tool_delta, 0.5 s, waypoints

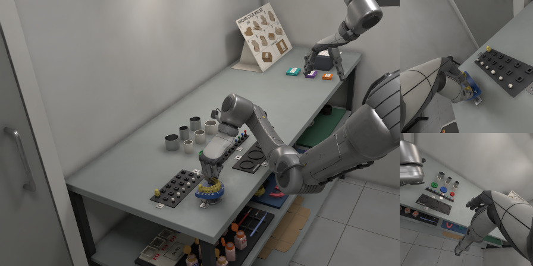R 359 535 1306, 0 100 0, -72 0 70, 104, tips 9 -10 133, 25 112 135, 7 113 135, -11 113 131. L -20 782 1122, -1 100 1, 67 0 75, 3, tips 16 -38 135, 18 -65 137, 7 -48 70, -11 -45 62. Base. Camera 843, -4 48 88, 100 8 0

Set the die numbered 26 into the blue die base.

R500500500500500500500 L500500501500500500507t499506499i499494498m500500501r500501500 B500500500
